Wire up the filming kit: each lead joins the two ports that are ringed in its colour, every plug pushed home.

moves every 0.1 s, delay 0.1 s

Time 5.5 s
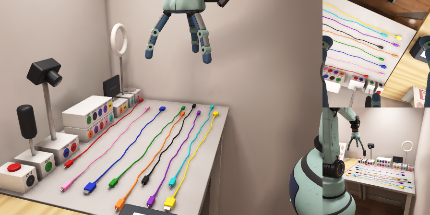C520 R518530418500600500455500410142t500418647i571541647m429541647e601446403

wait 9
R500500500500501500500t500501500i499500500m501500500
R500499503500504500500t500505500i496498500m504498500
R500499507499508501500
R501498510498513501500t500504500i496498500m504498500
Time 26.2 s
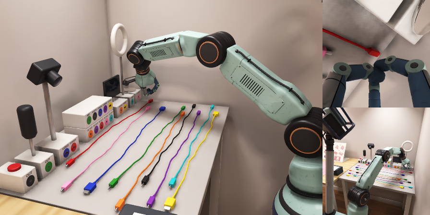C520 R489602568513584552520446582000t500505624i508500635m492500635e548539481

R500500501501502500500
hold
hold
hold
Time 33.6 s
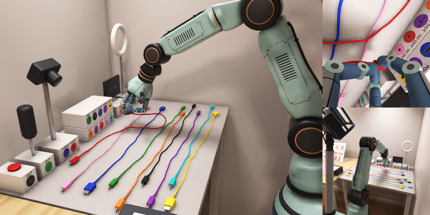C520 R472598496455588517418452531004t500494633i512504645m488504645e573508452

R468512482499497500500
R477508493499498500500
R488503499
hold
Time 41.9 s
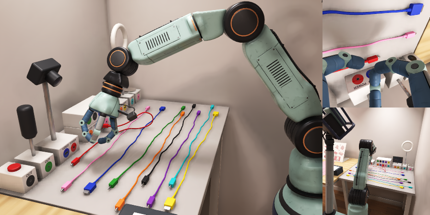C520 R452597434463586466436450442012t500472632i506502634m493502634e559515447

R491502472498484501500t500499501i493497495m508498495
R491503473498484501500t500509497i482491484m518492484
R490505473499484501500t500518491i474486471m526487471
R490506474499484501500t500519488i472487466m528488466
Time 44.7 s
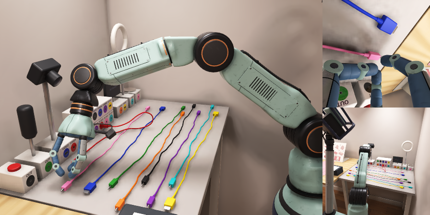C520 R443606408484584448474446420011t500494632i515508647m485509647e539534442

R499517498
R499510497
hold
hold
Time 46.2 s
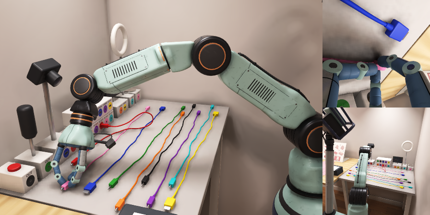C520 R443611407484584448474446420005t500494632i512504646m488505646e537536441

R501492502500508500500
R502485503501513500500
R503481504501517500500
R503482504501518500500
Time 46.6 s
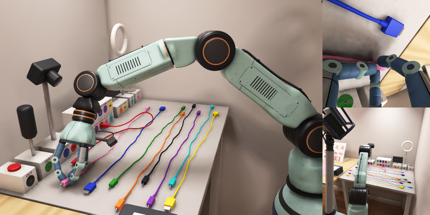C520 R443608408478584451466446423005t500493633i512504646m488504645e540531441

R503485504501518499500
R503488504501518499500
R503489504501519500500
R503490504501519500500
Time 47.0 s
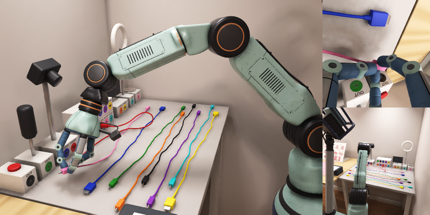C520 R444601410467585459446447435005t500492633i512504645m488504645e548523441

R504490504501518499500
R503491505500518499500
R503491504500518500500
R503491504501519499500
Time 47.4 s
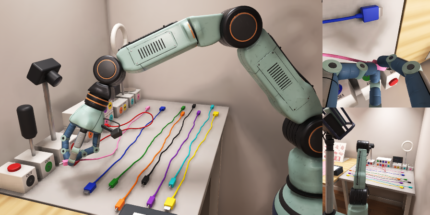C520 R445597412457585471429448452005t500492633i512504645m488504645e555518439

R503490504501519499500
R503490504500519499500
R503491504500519499500
R503491504501518499500
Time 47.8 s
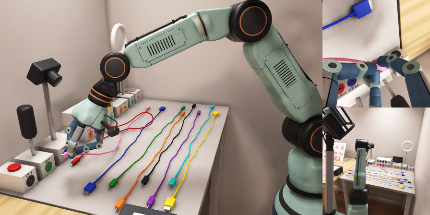C520 R446593414452586484418449473005t500492633i512504645m488504645e559515438

R504491505501518499500
R505491509500518499500
R507492516500518499500
R512495530500513500500
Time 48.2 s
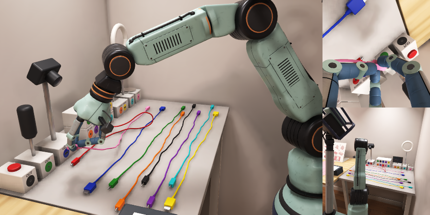C520 R448589417451587498413451496005t500492633i512504645m488504645e561513437

R517498543500508500500
R519499549500505500500
R519500550500504499500
R519501550500504499500
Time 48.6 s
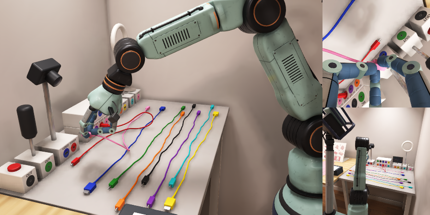C520 R454588434451587505414450509005t500492633i512504645m488504645e568509441

R519503550500505499500
R517507550501505499500
R514511550501505500500
R512514549500505500500
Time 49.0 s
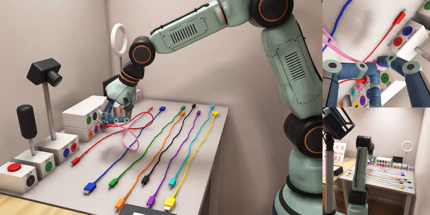C520 R462589456452587508414451515005t500492633i512504645m488504645e574506445

R512516549500505499500
R512517549500505499500
R510517549501505500500
R500516547501505500500
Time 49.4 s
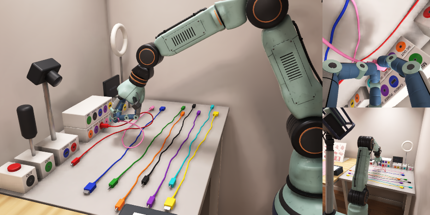C520 R467596477453588511415452521005t500492633i512504645m488504645e574507449

R490515544500504500500
R485512532500503500500
R486508520501503500500
R491503508
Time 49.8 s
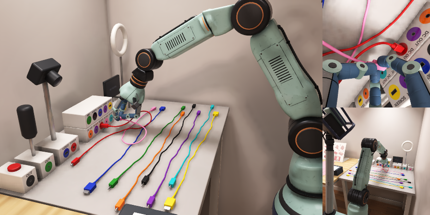C520 R465602496454588513416452526005t500492633i512504645m488504645e566512455

R497500502
hold
hold
hold
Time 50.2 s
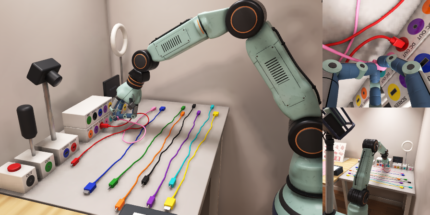C520 R462603498454588515417452527005t500492633i512504645m488504645e564513456

R498503499499500497500
R497505498498500495500
R496506499498500494500
R496505499498500494500
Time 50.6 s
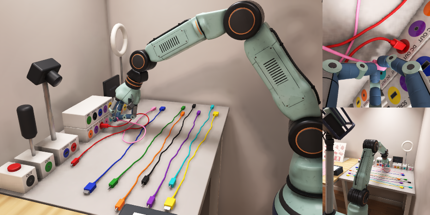C520 R462604497457589513415455527005t500492633i512504645m488504645e562515457

R496504499498501494500
R496504499499501495500
R496503500499500497500
R495502501
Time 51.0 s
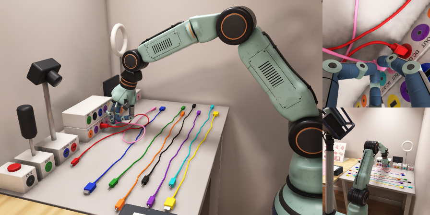C520 R460606497465593512412463529005t500492633i512504645m488504645e558518458

R495501502
R495500501
R495500501
R495499502
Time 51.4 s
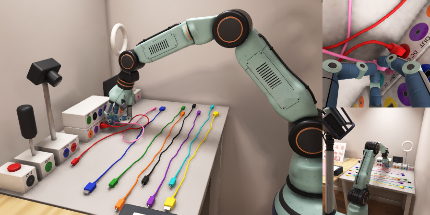C520 R458607497466593511411465529005t500492633i512504645m488504645e556520459

R494499502
R494499502
hold
hold
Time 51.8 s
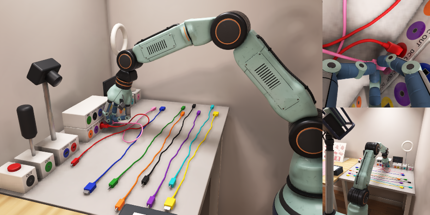C520 R457606498467594511411465529006t500491633i512503645m488503645e554521459

Ri480495488
Rt500504499
hold
R495500502
R493500503
R492500503
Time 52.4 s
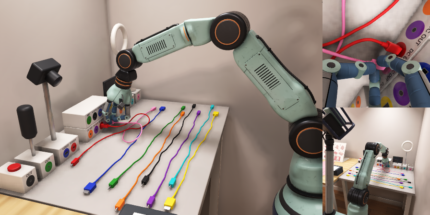C520 R457606498467594510411465529006t500491633i512502645m488502645e554522459

R491500503
hold
hold
hold
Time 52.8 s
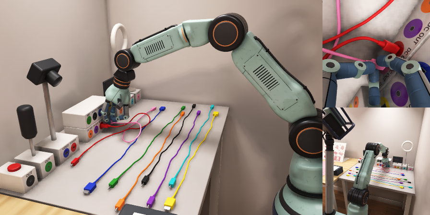C520 R455606498467594510411465529007t500490634i512501645m488501645e553523460

hold
R495499502
R494498502
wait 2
R497499502
R499500501
R501500500
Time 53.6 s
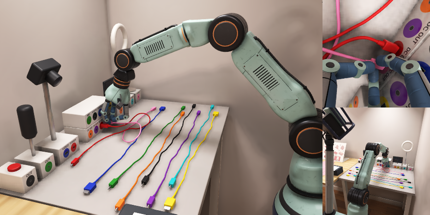C520 R455606498467594510411465529007t500489634i512501645m488501645e553523460

R503500499
hold
hold
hold
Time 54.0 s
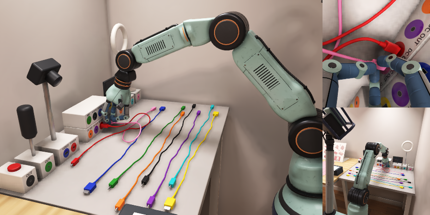C520 R456607498466593511411464529005t500492634i512503645m489503645e554522459

Rt500499500i508505500m492504500
Rt500499500i510506499m490506499
Rt500499500i510505498m490505498
R501500500500500499500t500501500i506504500m495504500
Rt500501500i498501502m502501502
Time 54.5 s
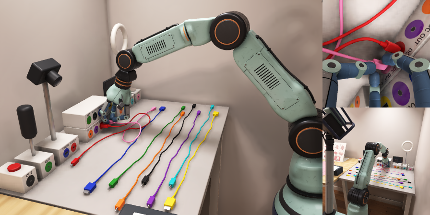C520 R456606498466594511411465529019t500491634i520508644m480508644e554522459

Ri495500502m505500502
R500500500i494499502m505500502
hold
hold
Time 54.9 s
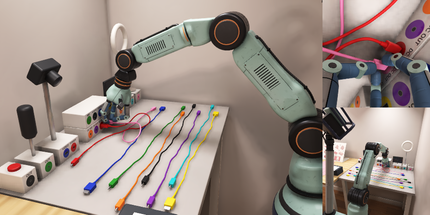C520 R456606498467594511411465529014t500492634i517509646m484509646e554522459

R506492498i499500500
R511484493500500501500
R507480479501500503500
R498482465501500504500
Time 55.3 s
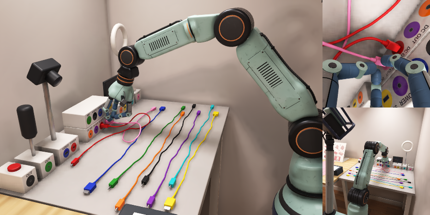C520 R459602496466593511411464529013t500492634i515508647m485509647e557519458

R489487457502500504500
R484493454502500504500
R482497453501500505500
R482499453501499505500
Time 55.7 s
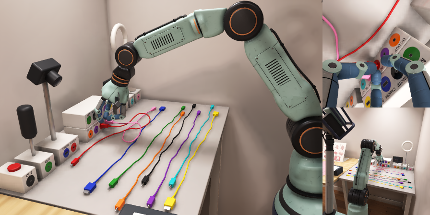C520 R454597477460591514414458528013t500492634i515508647m485509647e561515451

R482502454501499505500
R482506453501500506500
R483511454502500506500
R484514457502500505500
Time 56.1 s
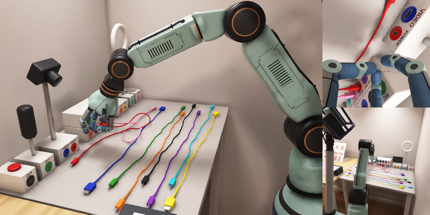C520 R446599457453587515417450527013t500492634i515508647m485509647e558515445

R487513466501499504500
R491509478500499503500
R496504490
hold
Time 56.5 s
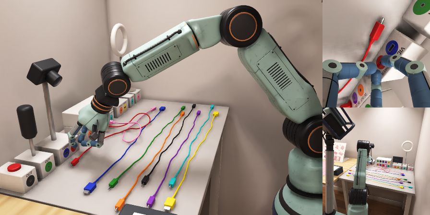C520 R441603444448584516420446525013t500492634i515508647m485509647e554518441

R500500500
hold
Rt500499507
Rt500514501
Rt500520492
Rt500525479
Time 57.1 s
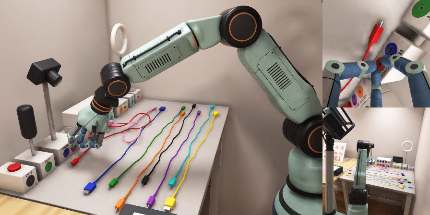C520 R441603443448584516420446525011t500494638i515508647m485509647e554518440

Rt500523475
Rt500518478
Rt500510486
Rt500503490
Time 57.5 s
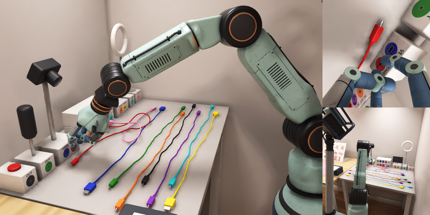C520 R441603444448584516420446525024t500525612i515508647m485509647e554518440

hold
Rt500500495
hold
hold
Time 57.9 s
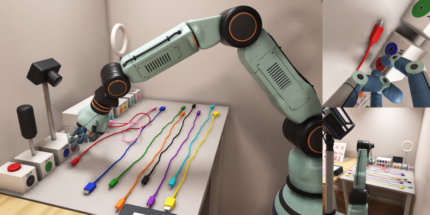C520 R441603444448584516420446525026t500528601i515508647m485509647e554518441

R499511500
R498521500
R498522500
R500516499t500500501
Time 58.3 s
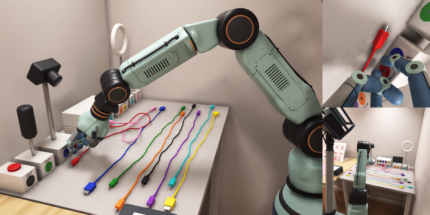C520 R441609444448584516420446525026t500528600i515508647m485509647e552520440

R503508499
R506502498t500500502
R509500498
R511500497
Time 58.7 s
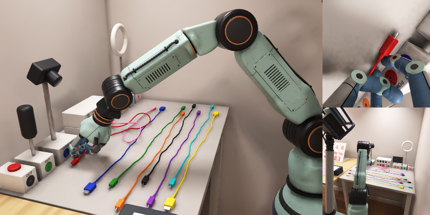C520 R442612443448584516420446525026t500528602i515509647m485509647e552520440

R514500497
R515500496
R513500497
R510499498
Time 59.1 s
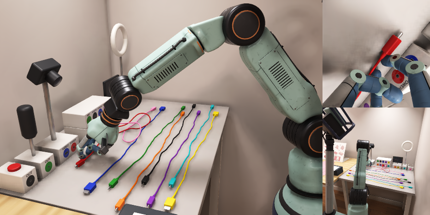C520 R448612441448584516420446525026t500528602i515509647m485509647e556517440

R505491499
R500483500
R498487500
hold
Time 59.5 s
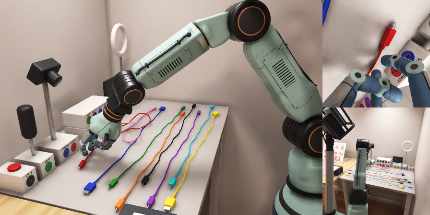C520 R450607441448584516420446525026t500528602i515509647m485509647e559515440

hold
R500497500500498500500t500489515i489494488m511494488
R500494500500495500500t500468530i488493486m512493486
R500492500500492500500
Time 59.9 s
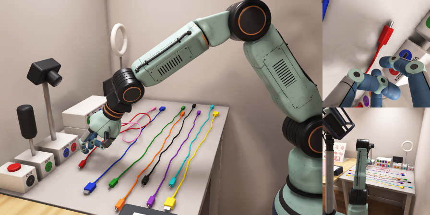C520 R450606441448584515419446524013t500523611i509505641m491505641e559514440

R499493500500489500500t500479515
R499495500500488500500
R499498500500488500500t500493507i492499494m509499494
R500499499500488500500m508499494
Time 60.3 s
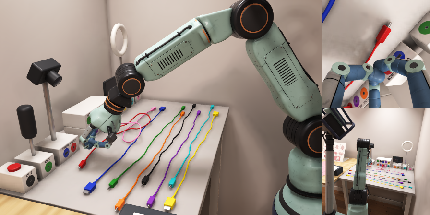C520 R449604441446584507417446510000t500505624i507500635m492500635e561513442

R500499499500488500500
R499499499500488500500t500492508i494501496m506501496
R499499499500488500500t500491509i496502497m504502497
R499499499500487500500
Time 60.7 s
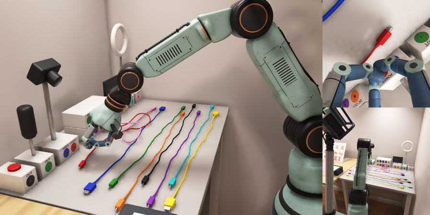C520 R449603440446584497416446496000t500505623i507500635m493500635e562513443

R499499499500487500500
R499499500500488500500m505501497
R499499499500488500500i495501497
R499499499500488500500
